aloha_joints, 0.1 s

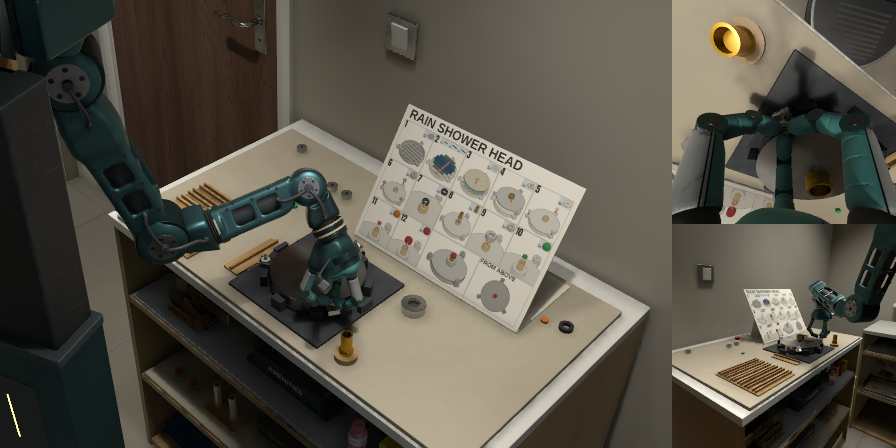R joints 50 12 95 -33 -86 -125, 295 -347 62, 0 1 -100, 33 95 1, 12, tips 0 -14 136, 13 7 137, -12 7 137. Torso joints 738. Base. Camera -820 -784 1171, 74 29 -61, 39 -92 3
[0.870, 0.217, 1.665, -0.580, -1.493, -2.179, 0.08, 0.000, -0.014, 0.136, 0.013, 0.007, 0.137, -0.012, 0.007, 0.137, 0.738, 0.000, 0.000, 0.000]

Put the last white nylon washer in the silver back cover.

[0.872, 0.215, 1.659, -0.580, -1.485, -2.175, 0.00, 0.000, -0.012, 0.134, 0.008, 0.004, 0.133, -0.007, 0.004, 0.133, 0.738, 0.000, 0.000, 0.000]
